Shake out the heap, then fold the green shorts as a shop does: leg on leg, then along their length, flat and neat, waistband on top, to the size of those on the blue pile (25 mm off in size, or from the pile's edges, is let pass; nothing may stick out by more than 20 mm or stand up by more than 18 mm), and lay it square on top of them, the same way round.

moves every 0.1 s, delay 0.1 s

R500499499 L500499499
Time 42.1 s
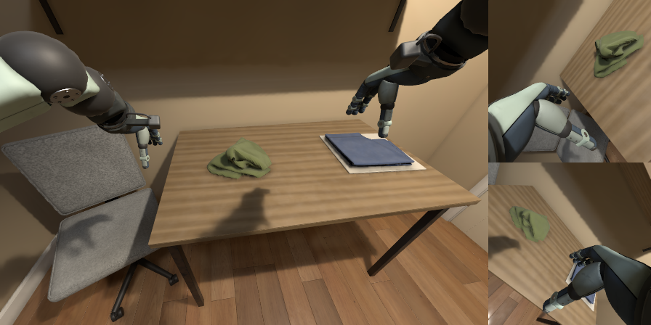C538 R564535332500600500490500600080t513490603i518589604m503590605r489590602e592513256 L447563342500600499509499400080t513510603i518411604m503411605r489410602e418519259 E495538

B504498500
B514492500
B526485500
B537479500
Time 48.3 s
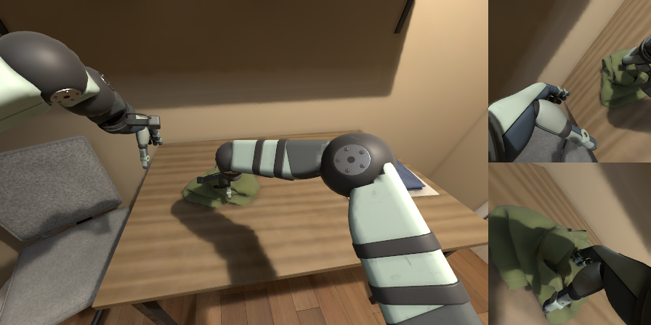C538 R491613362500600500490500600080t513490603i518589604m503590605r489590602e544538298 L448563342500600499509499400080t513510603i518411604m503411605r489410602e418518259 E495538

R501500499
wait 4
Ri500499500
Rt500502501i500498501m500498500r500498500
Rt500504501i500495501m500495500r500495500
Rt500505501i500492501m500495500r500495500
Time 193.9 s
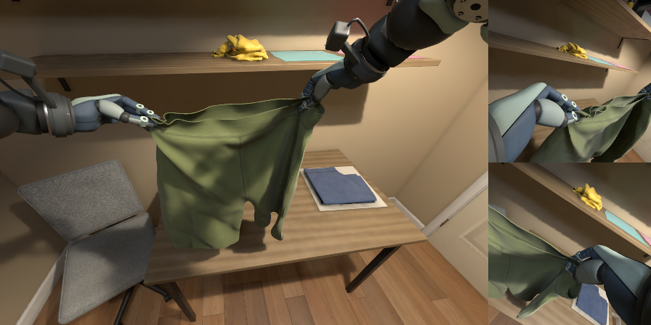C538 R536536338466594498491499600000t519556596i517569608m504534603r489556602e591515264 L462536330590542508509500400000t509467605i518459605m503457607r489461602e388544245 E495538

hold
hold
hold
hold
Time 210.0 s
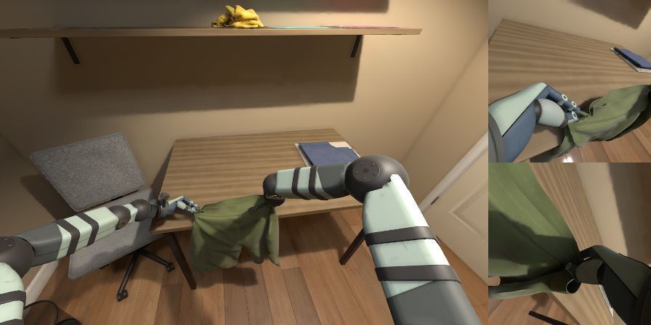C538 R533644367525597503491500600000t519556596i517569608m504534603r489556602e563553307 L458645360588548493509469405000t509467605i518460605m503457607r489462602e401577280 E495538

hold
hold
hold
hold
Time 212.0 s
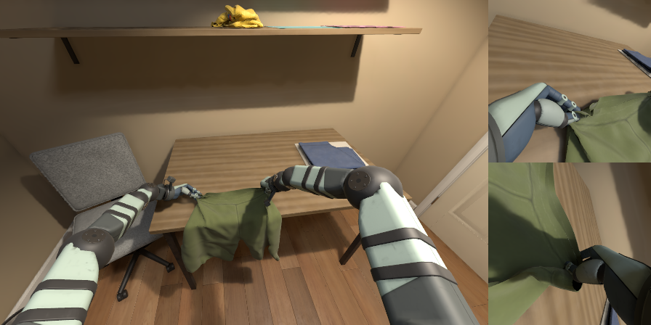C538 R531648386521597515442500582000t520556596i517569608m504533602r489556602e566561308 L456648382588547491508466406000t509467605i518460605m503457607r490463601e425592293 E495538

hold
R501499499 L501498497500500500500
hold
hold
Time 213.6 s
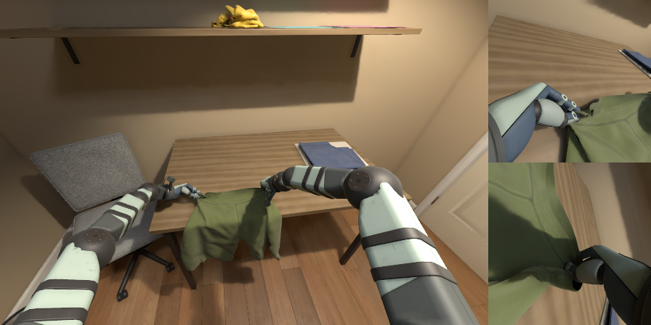C538 R532648386521596515442500582000t520556596i517569608m504533602r489556602e566561308 L456648382588547491508466406000t509467605i518460605m503457607r490463601e424592293 E495538

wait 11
B502500500
B507500500
B515500500
B524500500
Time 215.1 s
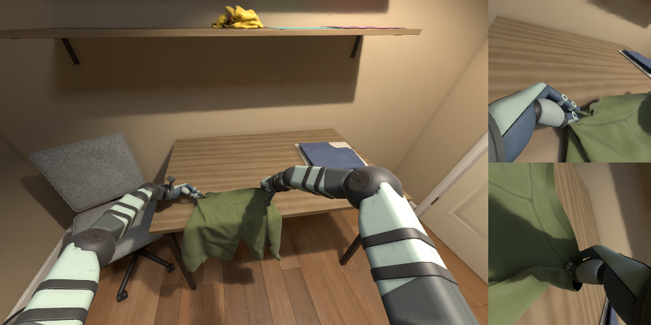C537 R531648387521596516443499582000t520556596i517569608m504533602r489556602e566561311 L456648382588547491508466406000t509467605i518460605m503457607r490463601e424593296 E495538

B532500500
B539500500
B543500500
B546500500
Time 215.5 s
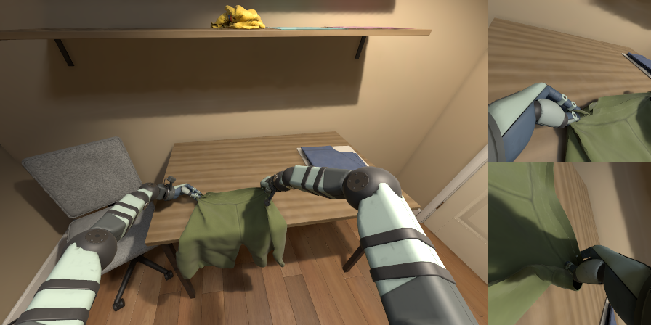C538 R531648386521596515442500582000t520556596i517569608m504533602r489556602e565561311 L456648382588547491508466406000t509467605i518460605m503457607r490463601e425593296 E495538

B547500500
B546500500
L500498497 B545500500
B541500500
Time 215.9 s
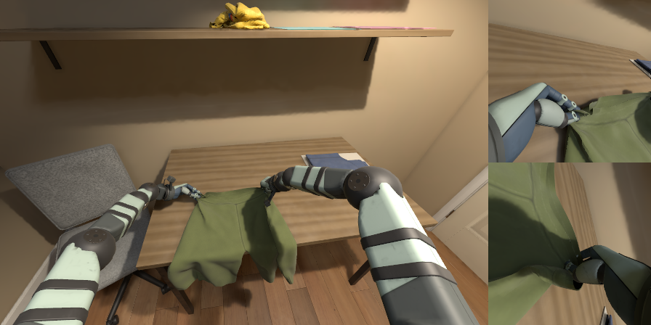C538 R532648386521596515442500582000t520556596i517569608m504533602r489556602e566561311 L456648382588547491508466406000t509467605i518460605m503457607r490463601e424592296 E495538

B536500500
B529500500
B522500500
B514500500
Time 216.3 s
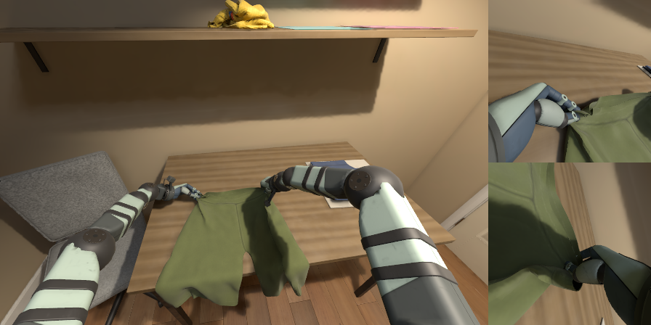C538 R532648385521597515442500582000t520556596i517569608m504533602r489556602e566560308 L456649381588547491508466406000t509467605i518460605m503457607r490463601e424592293 E495538

B506500500
hold
hold
hold
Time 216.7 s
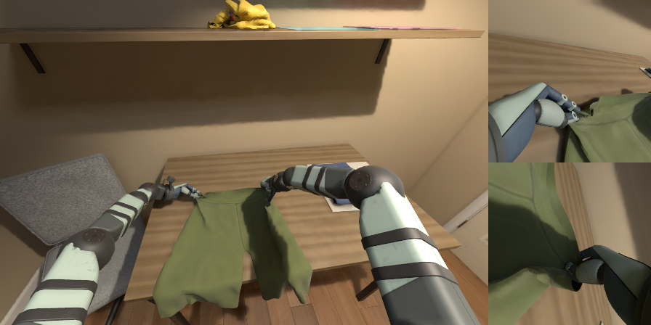C538 R532648386521596515443500582000t520556596i517569608m504533602r489556602e566560308 L456648382588547491508466406000t509467605i518460605m503457607r490463602e424592293 E495538

hold
hold
hold
hold
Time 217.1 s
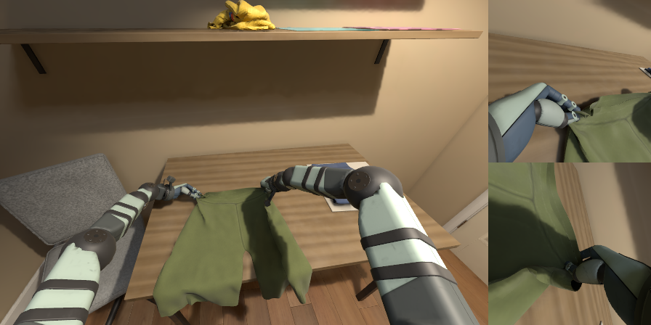C538 R532648386521596515443500582000t520556596i517569608m504533602r489556602e566561308 L456648382588547491508466406000t509467605i518460605m503457607r490462602e425592293 E495538

hold
hold
hold
E501502
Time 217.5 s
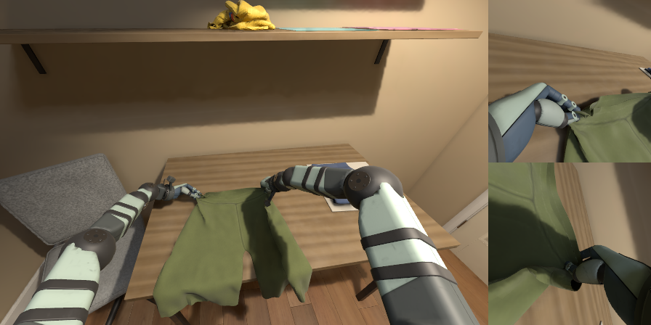C538 R532648386521596515443500582000t520556596i517569608m504533602r489556602e566561308 L456648382588547491508466406000t509467605i518460605m503457607r490462602e425592293 E495538

E505518
E512542
E518562
E518564
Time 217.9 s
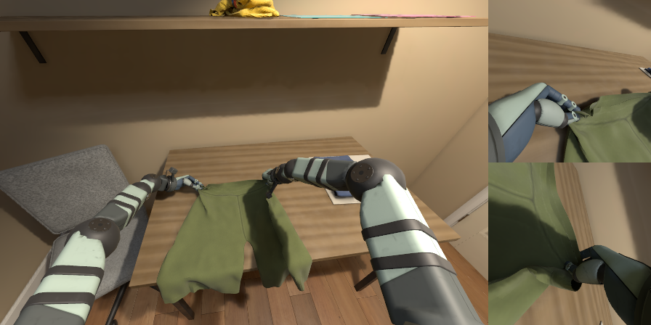C544 R536646386522596515445500584000t520556596i517569608m504533602r489556602e568558308 L460646385587547488506466406000t509467605i518460605m503457607r490462602e427590297 E497544

E513545
hold
hold
hold
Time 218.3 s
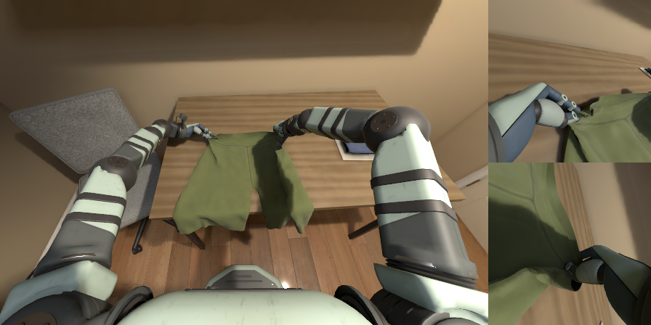C554 R545642387523596513450500586000t520556596i517569608m504533602r489556602e573555307 L469643390587547483500466406000t509467605i518460605m503457607r490462602e430587304 E500555

hold
hold
hold
hold
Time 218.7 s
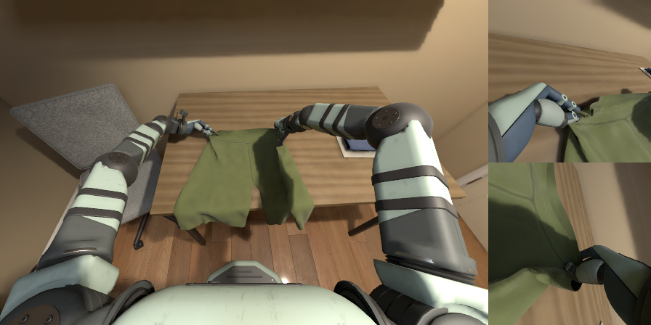C555 R545642387523596513450500587000t520556596i517569608m504533602r489556602e573555307 L469642390587547483500466406000t509467605i518460605m503457607r490462602e431587305 E500555

hold
B501500500
B507500500
B517500500
B527500500
B535500500
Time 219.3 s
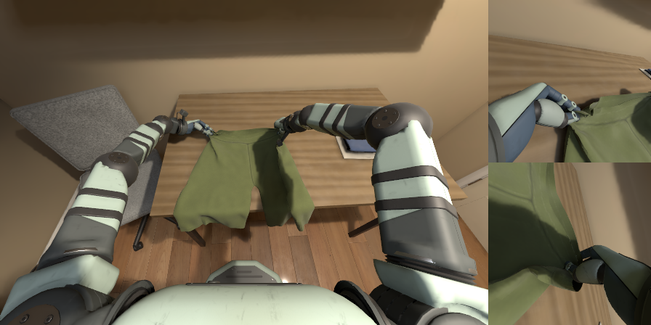C554 R545642388523596514450499587000t520556596i517569608m504533602r489556602e573555311 L469642391587547483500466406000t509467605i518460605m503457607r490463602e431587308 E500555

B541500500
B543500500
B543500500
B540500500
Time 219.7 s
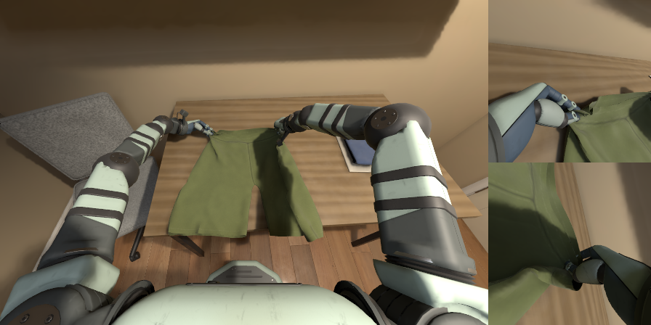C555 R545643387523597513450500587000t520556596i517569608m504533602r489556602e573555309 L469643390587547483500466406000t509467605i518460605m503457607r490463602e431587307 E500555

B533500500
B525500500
B516500500
B506500500
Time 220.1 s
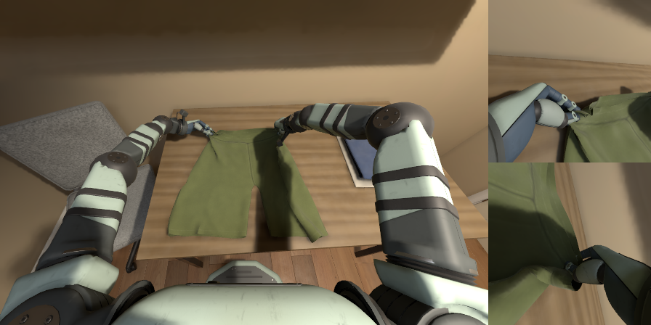C555 R545643387523597513450500587000t520556596i517569608m504533602r489556602e573554306 L469643389587547483500466406000t509467605i518460605m503457607r490463602e430586304 E500555

hold
hold
hold
hold
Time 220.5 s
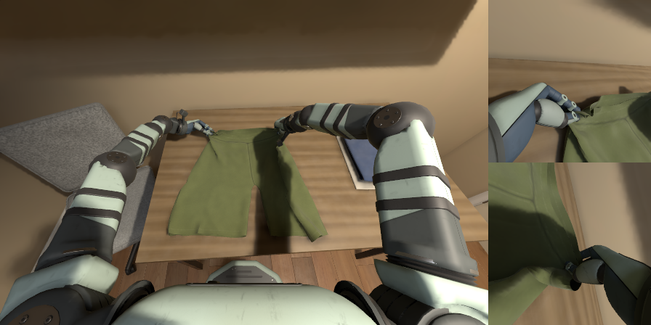C555 R545642387523596514450499587000t520556596i517570608m504533602r489556602e573555308 L469642390587547483500466406000t509467605i518460605m503457607r490462602e430586305 E500555

hold
hold
hold
hold
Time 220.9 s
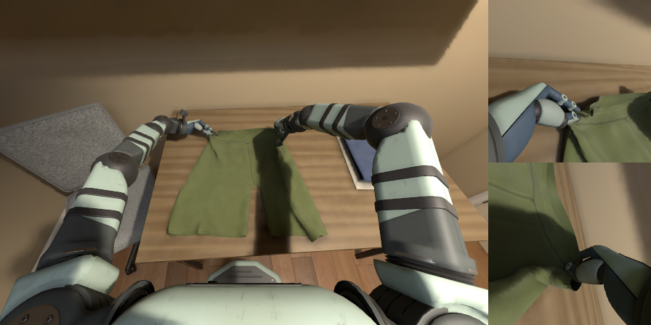C555 R545642387523596513450500587000t520556596i517570608m504533602r489556602e573555307 L469643390587547483500466406000t509467605i518460605m503457607r490462602e431586305 E500555

hold
R501503502499505502500
R502508504498510505500
R503510504497511505500
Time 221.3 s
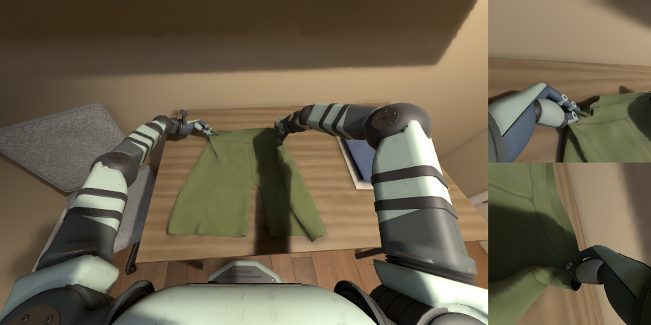C555 R545643388521597511454500589000t520556596i517570608m504533602r489556602e572557308 L469642390587547483500466406000t509467605i518460605m503457607r490462602e431587305 E500555

R503508504498510505500
R502504502499507503500
hold
hold
